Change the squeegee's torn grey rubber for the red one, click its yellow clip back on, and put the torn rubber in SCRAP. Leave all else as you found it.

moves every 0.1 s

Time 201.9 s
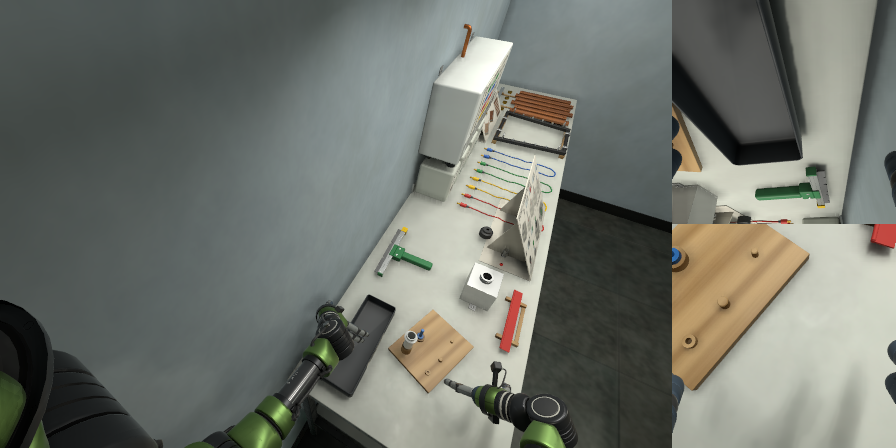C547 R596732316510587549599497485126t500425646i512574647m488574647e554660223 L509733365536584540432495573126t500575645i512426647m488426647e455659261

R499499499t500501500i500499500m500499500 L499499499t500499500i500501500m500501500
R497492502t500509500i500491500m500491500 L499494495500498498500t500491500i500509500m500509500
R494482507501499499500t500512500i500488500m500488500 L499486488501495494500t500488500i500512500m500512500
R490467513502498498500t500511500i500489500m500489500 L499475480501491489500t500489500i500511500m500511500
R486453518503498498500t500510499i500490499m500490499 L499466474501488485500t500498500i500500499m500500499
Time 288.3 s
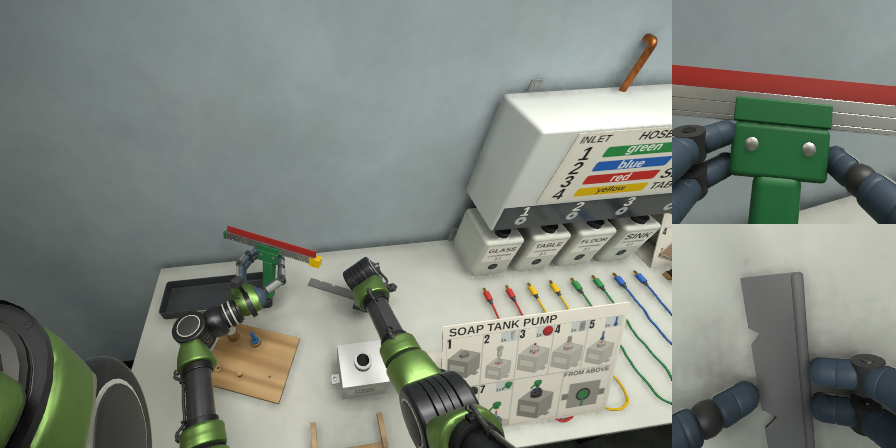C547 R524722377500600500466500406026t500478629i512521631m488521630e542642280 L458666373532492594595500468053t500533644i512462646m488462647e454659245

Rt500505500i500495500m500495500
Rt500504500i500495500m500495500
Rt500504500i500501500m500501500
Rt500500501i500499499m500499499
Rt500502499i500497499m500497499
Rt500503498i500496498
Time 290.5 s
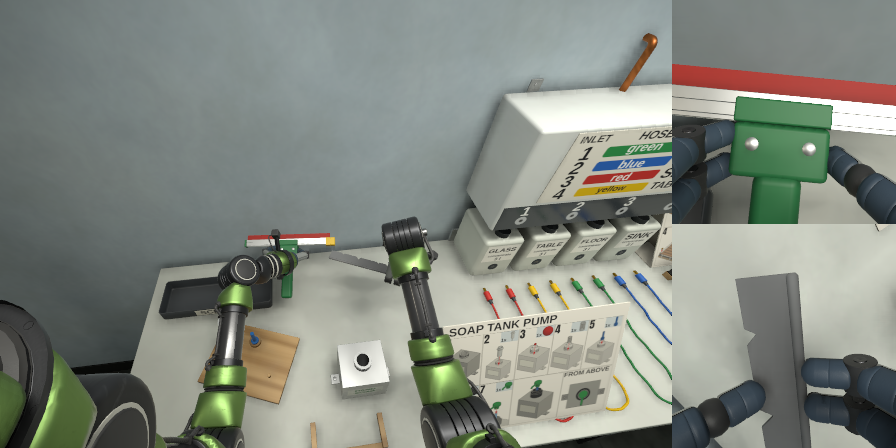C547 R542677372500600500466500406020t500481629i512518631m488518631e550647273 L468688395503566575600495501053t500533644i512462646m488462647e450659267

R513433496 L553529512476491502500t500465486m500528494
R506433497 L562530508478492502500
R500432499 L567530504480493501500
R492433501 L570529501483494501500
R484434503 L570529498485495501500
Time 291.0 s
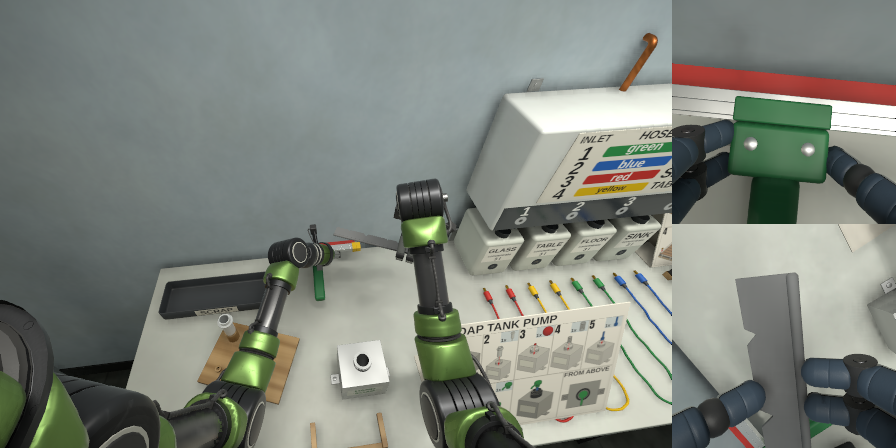C547 R544651371500600500466500406020t500481629i512518631m488518631e549642282 L490701399494585552599500512053t500532644i512462647m488462647e457655282

R476437504 L565528497487496501500
R470440506 L557528496489496501500
R464444507 L539527497
R460448508 L522526497
R461455508 L509521498
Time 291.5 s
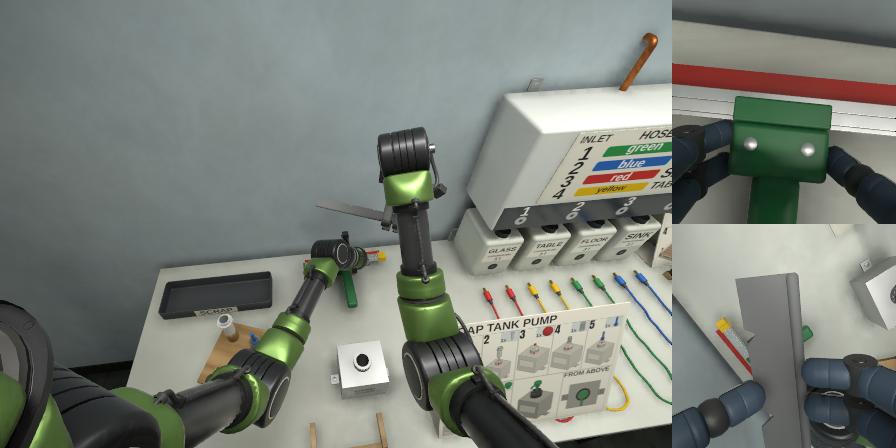C547 R532629374500600500466500406020t500481629i512518631m488518631e541630294 L510712398490591540598503517053t500532644i512462647m488462647e466650292

R466464507 L502515498
R476476504
Rt500507496m500495497
hold
hold
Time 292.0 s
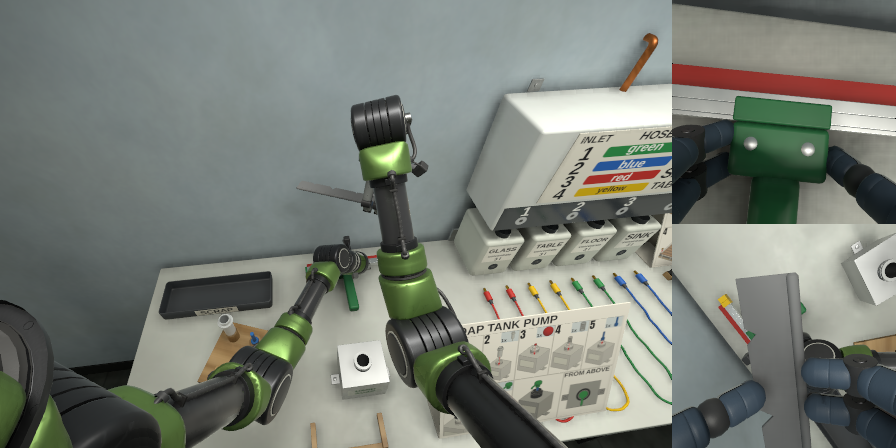C547 R524619376500600500466500406020t500481629i512518631m488518631e536622299 L511716398490591540598503517053t500532644i512462647m488462647e467650293

hold
hold
L500500499
L499500499
hold
Lt500467487
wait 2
R505505500 L500501499t500482495i500515498m500515498
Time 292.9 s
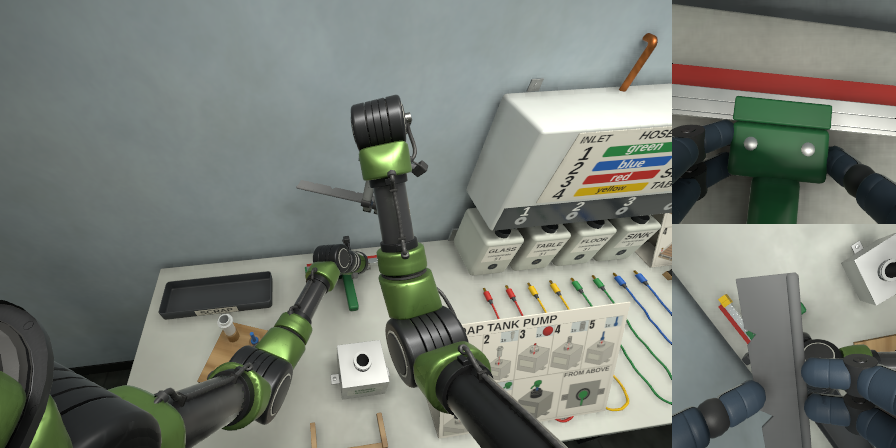C547 R523619376500600500466500406020t500481629i512518631m488519631e536622299 L510717398490591540598503517053t500532644i512462647m488462647e467650293

R509510502500501499500 Lt500499500i500500501m500500501
R516518504499502498500 Lt500501500i500499500m500499500
R520523505499503497500 Lt500502500i500498500m500498500
R522527506499503497500 L500500499t500503500i500497500m500497500
R523528506499503497500 L500498498t500511501i500493500m500493500
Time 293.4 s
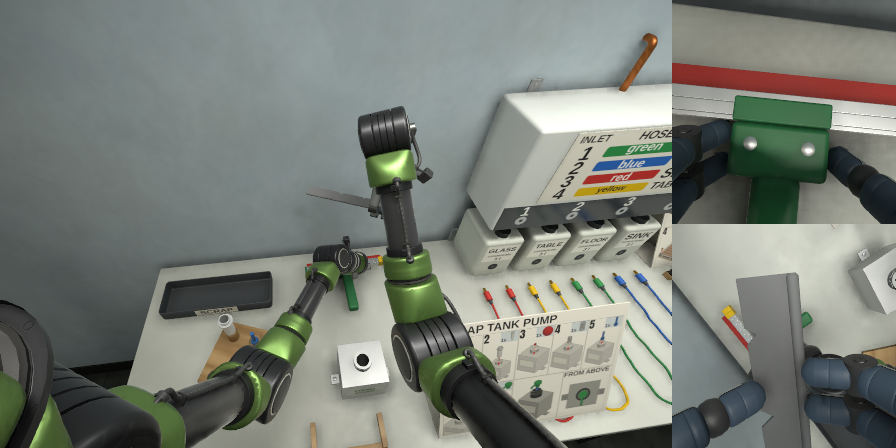C547 R529626378503600499464500407020t500481629i512518631m488519631e538625298 L510717398490591540598503517059t500535644i512459647m488459647e467649293

R524528506499503497500 L500494496t500515501i500491499m500488499
R524528506499503497500 L501487493t500511501i500495499m500488499
R523528505500503497500 L503474488m500496500
R523528505500503496500 L503463484500499500500m500502500
R523528505500503496500 L499458485501495500500
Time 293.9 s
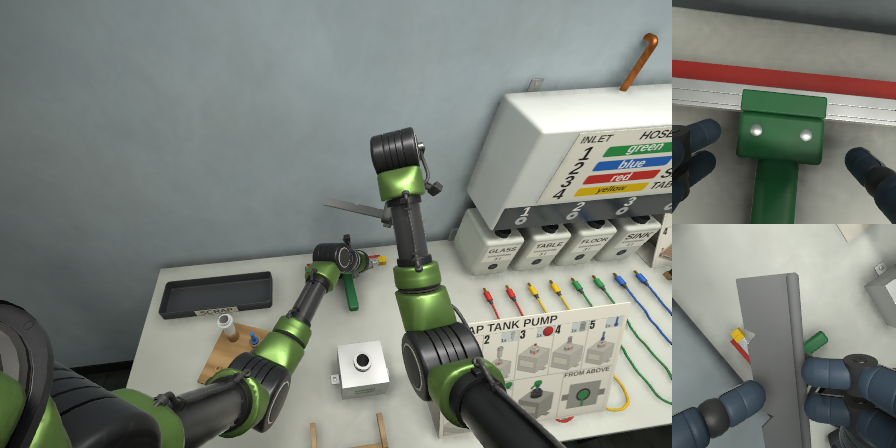C547 R538637381507600497460500408020t500481629i512518631m488519631e543629295 L511711395490591540598503517081t500549645i512452646m488449647e466651290

R523528506499503497500 L492457489503490500500m500503500
R524529506499503497500 L484462496505484499500
R524529507499503497500 L478465502507479499500
R524528507499503497500 L474468506508477499500
R523527506499503497500 L473469507509476499500
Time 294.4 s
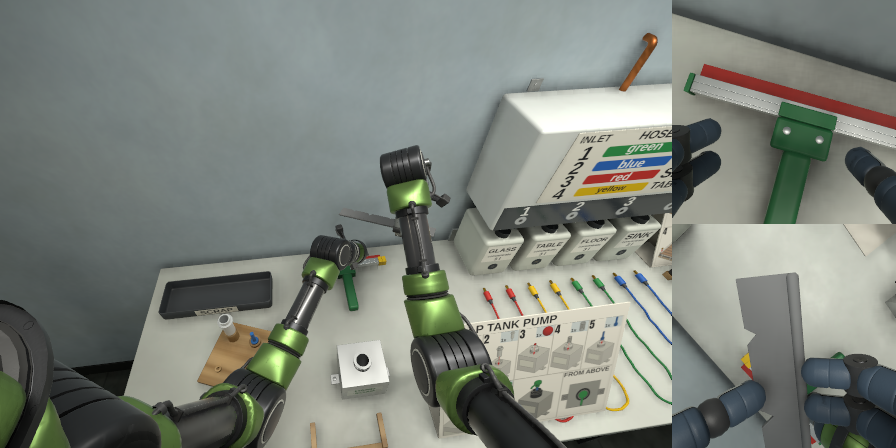C547 R547649384511599495456500410020t500481629i512518631m488519631e546631294 L505696394483589543593500537080t500549645i512452646m488452647e464654284

R521524505500503497500 L476472506508478499500
R517520504500503497500 L480477505507481499500
R511513502 L487484503
L493491502503493500500
L497496500
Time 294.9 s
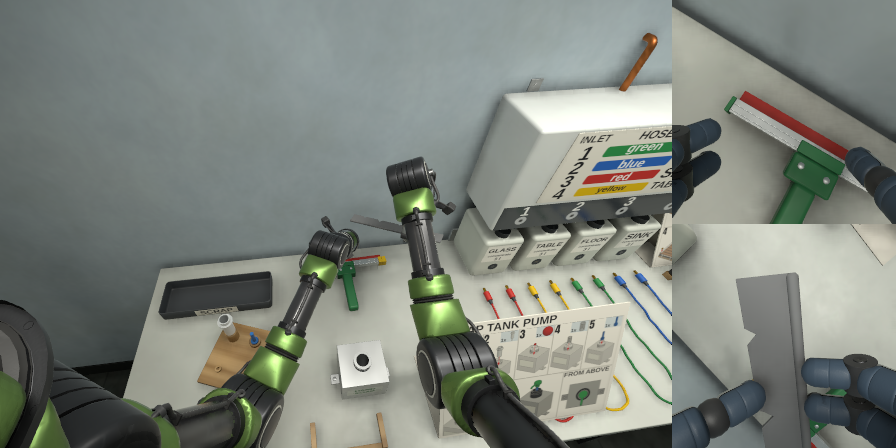C547 R553656386514599494453501412020t500481629i512518631m488519631e548632293 L497688396474586545582495557080t500549645i512452646m488452647e463654282

R501500499
hold
hold
B500501501
B499503507
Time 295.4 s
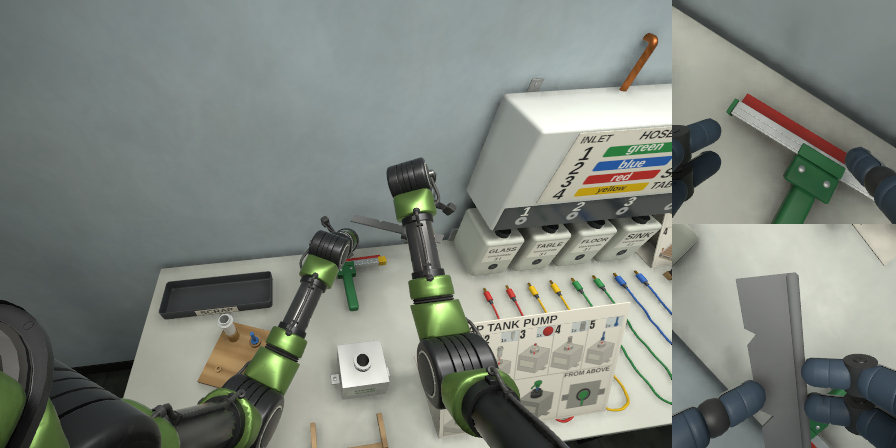C547 R553656386514599494453501412020t500481629i512518631m488519631e548632293 L497688396473585545582495557080t500549645i512452646m488452647e463654282

B498508518
B496513533
B495519546
B493523558
B492527567
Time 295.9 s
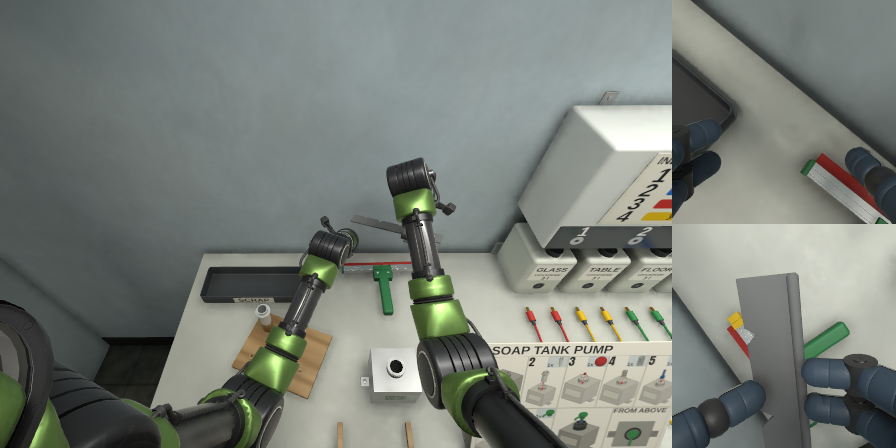C547 R553656385514599494453501412020t500481629i512518631m488519631e551632291 L497688396473585545582495557080t500549645i512452646m488452647e465654283

B491530574
B490531578
B490532580
B490531579
B491530575
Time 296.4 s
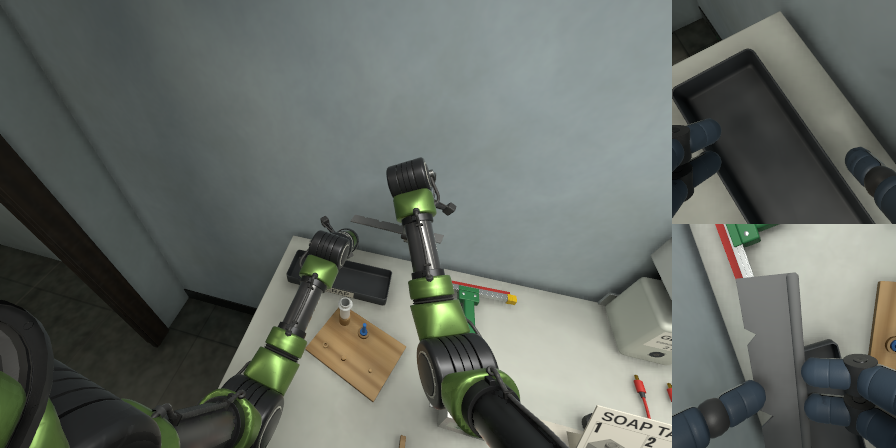C547 R554656385514599494453501412020t500481629i512518631m488519631e552632291 L497688396474585545582495557080t500549645i512452646m488452647e467654283

B491528569
B493525561
B494520551
B496515538
B497509524
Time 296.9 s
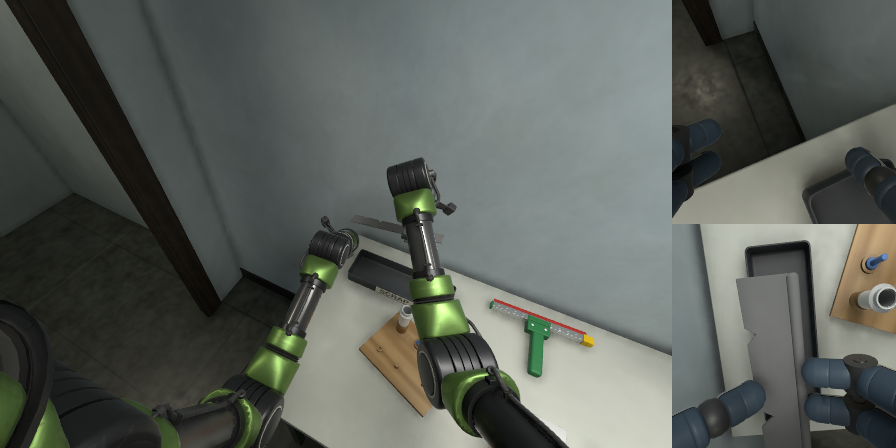C547 R554656386515599494453502412020t500481629i512518631m488519631e551632292 L498688396474585545582495557080t500549645i512452646m488452647e466654282

B499504510
hold
hold
hold
hold
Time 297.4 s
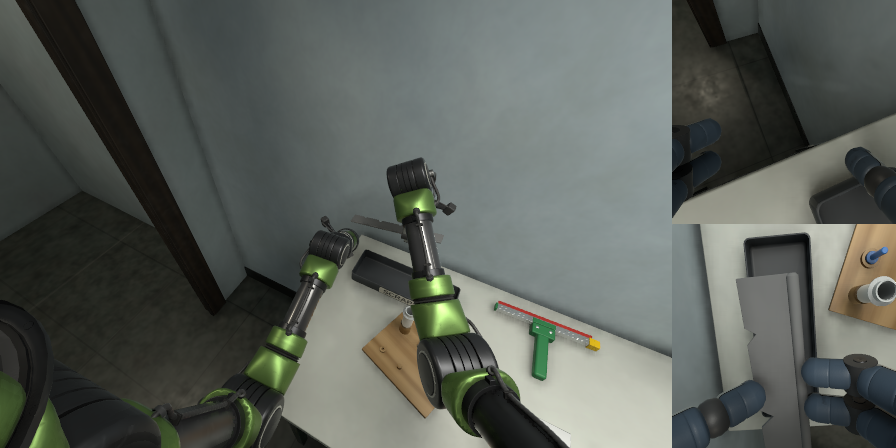C547 R553657386514599494453501412020t500481629i512518631m488519631e548632293 L497688396473585545582495557080t500549645i512452646m488452647e462654282

hold
hold
hold
hold
R505489498499500499500
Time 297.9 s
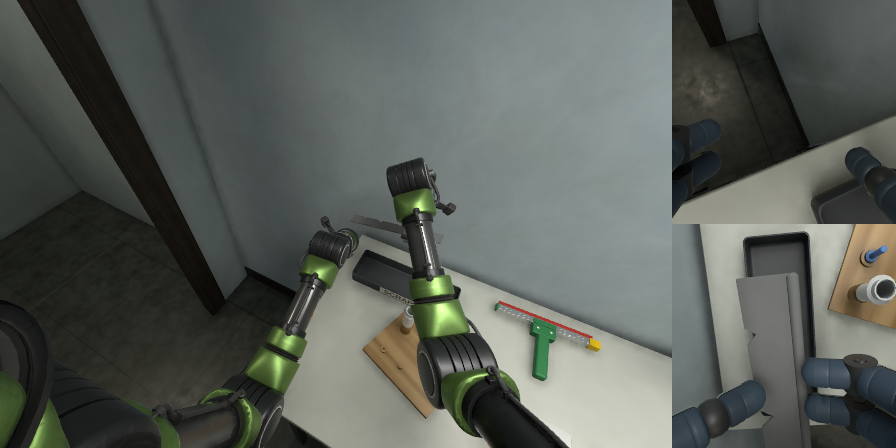C547 R553656386514599494453501412020t500481629i512518631m488519631e548632293 L497688396473585545582495557080t500549645i512452646m488452647e463654282

R510482497498501498500
R515491496498501497500
R518512494497501497500
R519538493
R519556491498501498500
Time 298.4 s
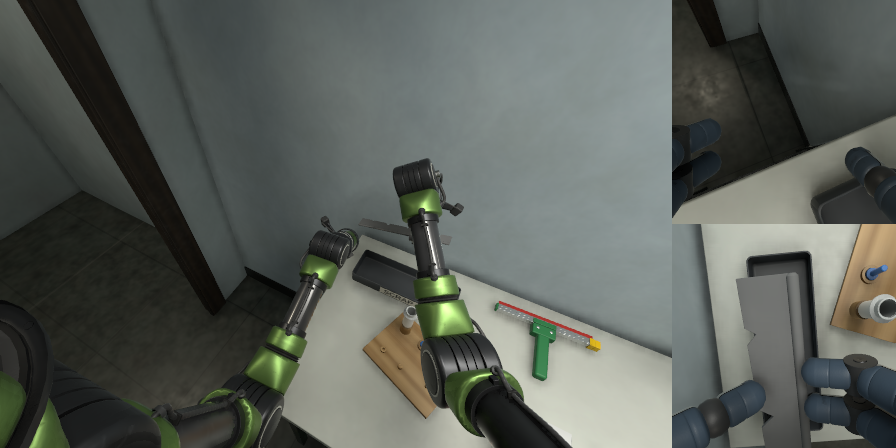C547 R559659384517598491452500412020t500481629i512518631m488519631e550632293 L497688396473585545582495557080t500549645i512452646m488452647e463654282

R519567491
R518571490
R517573490500500499500
R516573490
R514569491
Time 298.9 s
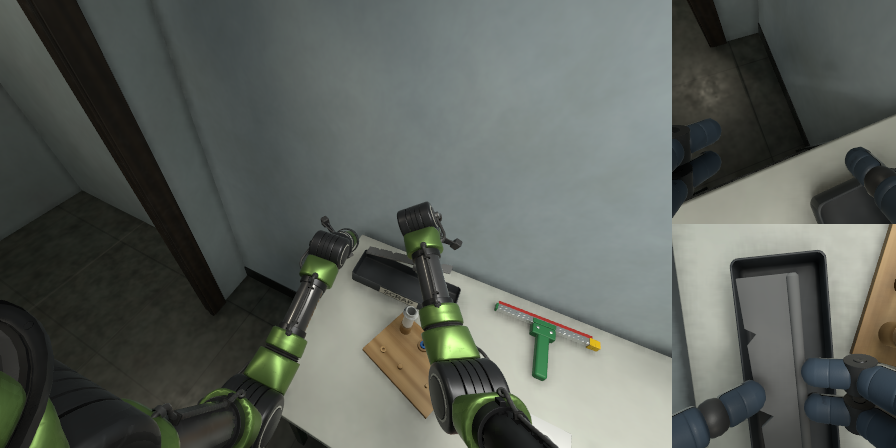C547 R566687381519598489452500412020t500481629i512518631m488519631e553639286 L497688396473585545582495557080t500549645i512452646m488452647e463654282

R511562493
R506554495
R503545497
R500534498
R500523499
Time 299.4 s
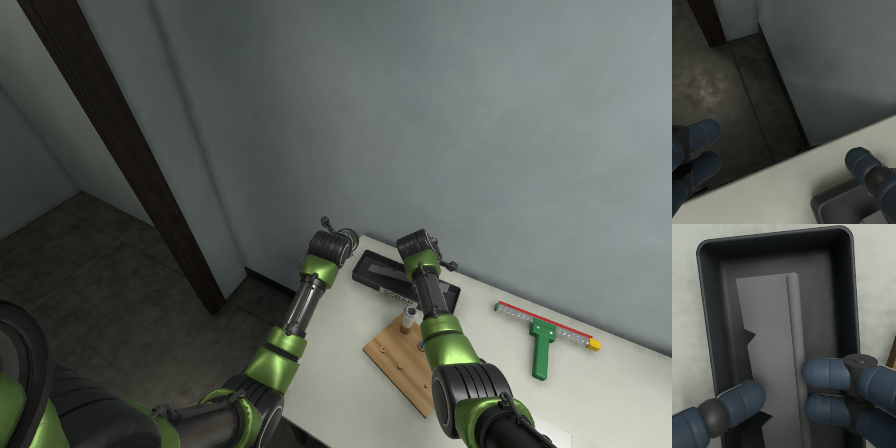C547 R568707380519598489452500412020t500481629i512518631m488519631e554640284 L497688396473585545582495557080t500549645i512452646m488452647e463654282

R500513499
hold
hold
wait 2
Rt500504498i500498499m500497499
Rt500499500i500499500m500499500
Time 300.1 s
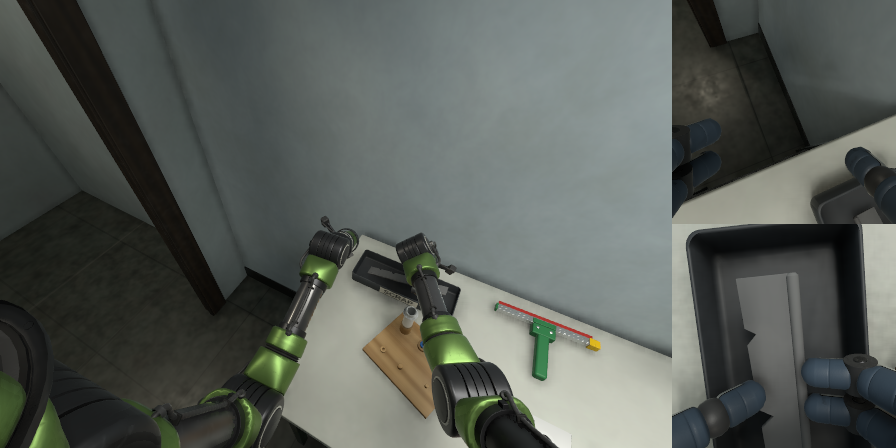C547 R568709380519598490452500412020t500481629i512518631m488519631e554640285 L497688396473585545582495557080t500549645i512452646m488452647e463654282

Rt500498500i500502500m500502500
Rt500497500i500503500m500503500
Rt500494500i500507500m500507500
Rt500490500i500511500m500510500
Ri500509500
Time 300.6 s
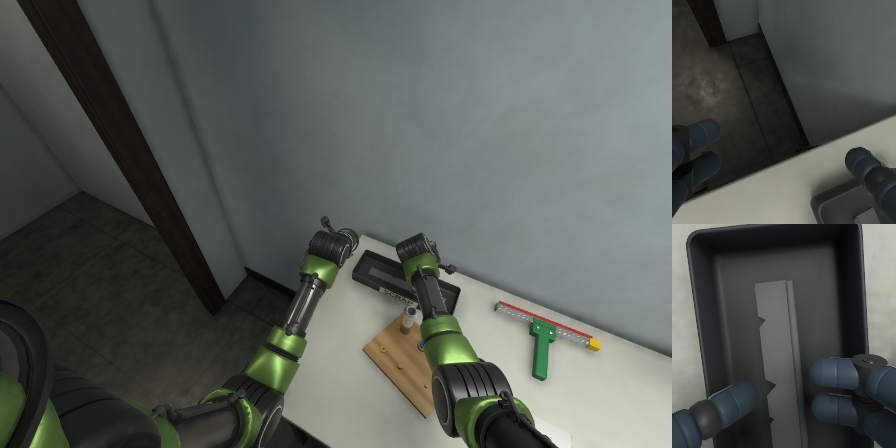C547 R568709380519598490452500412033t500474629i512524631m488524631e554640285 L497688396473585545582495557080t500549645i512452646m488452647e463654282

hold
hold
hold
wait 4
R500496499
R500491499
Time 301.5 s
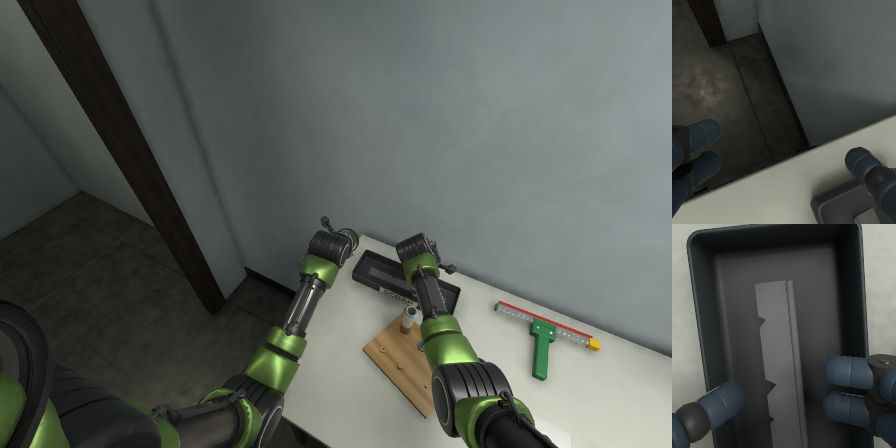C547 R568709380519598490452500412043t500469629i512530631m488530631e554640285 L497688396473585545582495557080t500549645i512452646m488452647e463654282

R500481499
R500469498
R500457499
R500448499
R499448499
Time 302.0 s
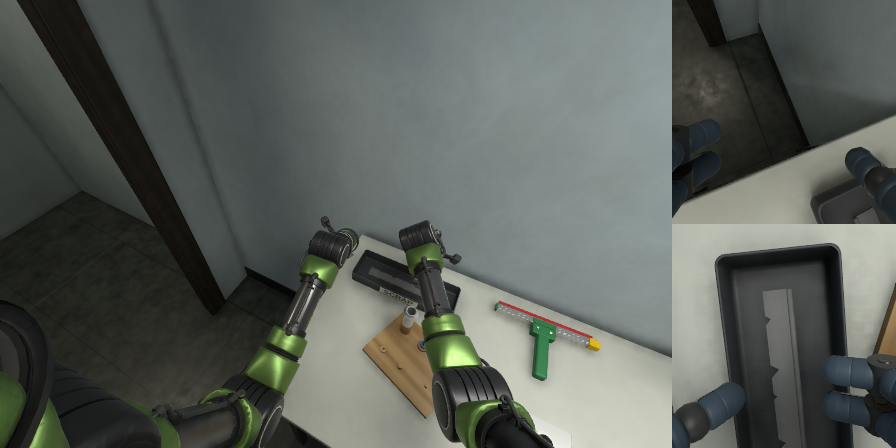C547 R568695380519598490452500412043t500469629i512530631m488530631e554641283 L497688396473585545582495557080t500549645i512452646m488452647e463654282

R500452499
R499464499
R500478499
R500489499
hold
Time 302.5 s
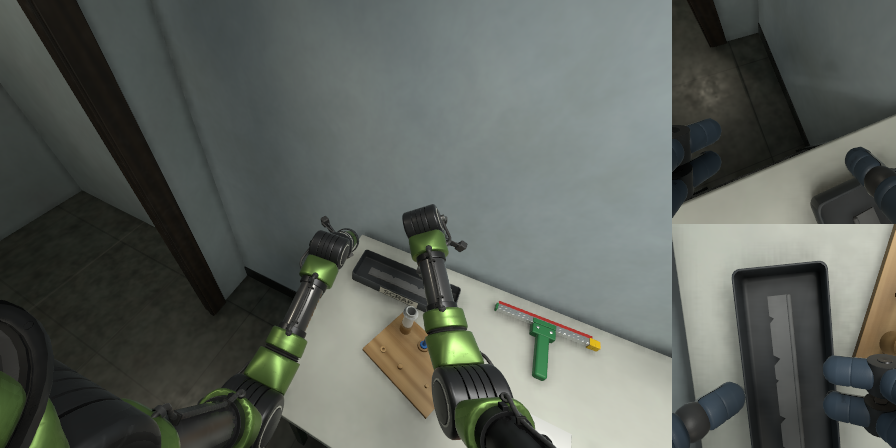C547 R568684380519598490452500412043t500469629i512530631m488530631e554640284 L497688396473585545582495557080t500549645i512452646m488452647e463654282

hold
hold
hold
hold
hold
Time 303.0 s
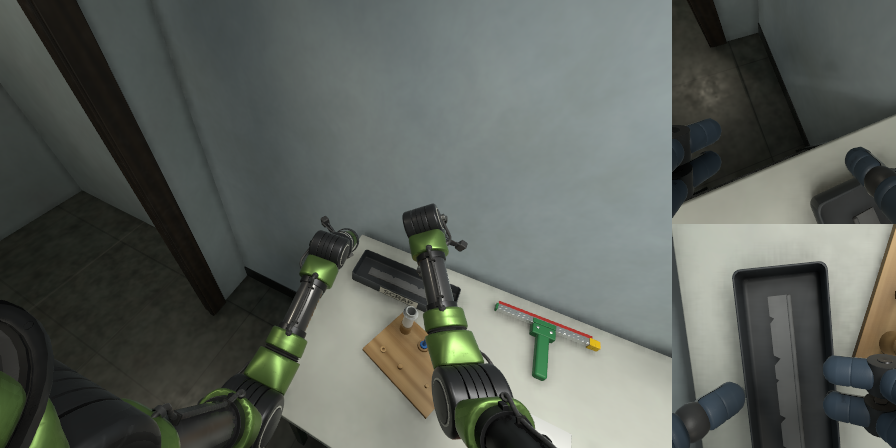C547 R568684380519598490452500412043t500469629i512530631m488530631e554640284 L497688396473585545582495557080t500549645i512452646m488452647e463654282

hold
hold
hold
hold
hold
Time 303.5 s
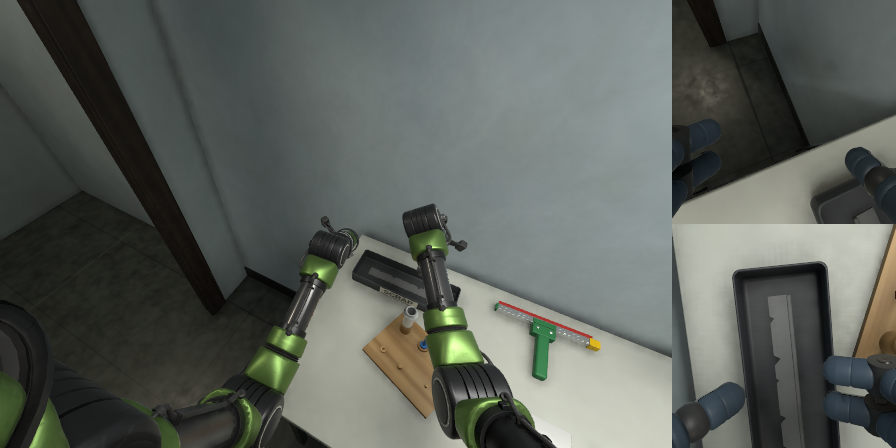C547 R568684380519598490452500412043t500469629i512530631m488530631e554640284 L497688396473585545582495557080t500549645i512452646m488452647e463654282

done
